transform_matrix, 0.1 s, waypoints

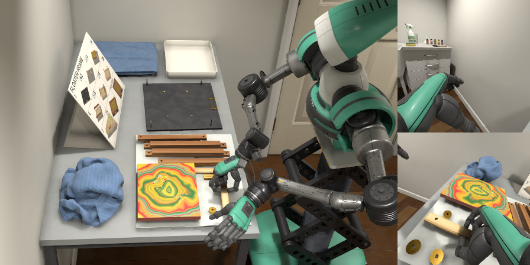R 435 162 37, 1 35 -94, 100 -4 -1, 10, tips 18 29 106, 18 64 108, 6 45 63, -10 42 56, -22 42 51. L 521 411 153, 75 0 -66, -22 -94 -25, 96, tips 15 12 123, 21 -106 124, 4 -106 125, -13 -107 122, -28 -104 102. Base. Camera 737 1369 1300, -12 -77 -63, -99 10 7
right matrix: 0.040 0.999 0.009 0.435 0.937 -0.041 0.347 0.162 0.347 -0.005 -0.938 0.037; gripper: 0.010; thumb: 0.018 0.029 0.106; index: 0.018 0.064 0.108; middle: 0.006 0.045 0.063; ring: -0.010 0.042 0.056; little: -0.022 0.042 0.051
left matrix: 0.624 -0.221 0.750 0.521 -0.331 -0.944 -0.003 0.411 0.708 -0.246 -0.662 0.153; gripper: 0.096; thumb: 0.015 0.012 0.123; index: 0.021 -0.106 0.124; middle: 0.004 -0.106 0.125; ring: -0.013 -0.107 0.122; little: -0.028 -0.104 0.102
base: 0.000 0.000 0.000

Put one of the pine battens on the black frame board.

right matrix: 0.327 0.937 0.118 0.456 0.880 -0.348 0.324 0.063 0.345 -0.002 -0.939 0.076; gripper: 0.000; thumb: 0.018 0.035 0.103; index: 0.019 0.056 0.104; ring: -0.010 0.042 0.057; little: -0.021 0.042 0.051
left matrix: 0.624 -0.221 0.750 0.520 -0.331 -0.944 -0.003 0.409 0.708 -0.247 -0.662 0.153
